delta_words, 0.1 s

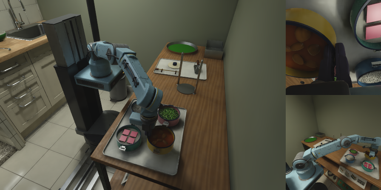R 22 558 457, 0 100 0, -95 0 31, 3. Camera 659, 0 61 79, 100 0 0

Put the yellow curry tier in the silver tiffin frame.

R up 19 tipright 1 close 3
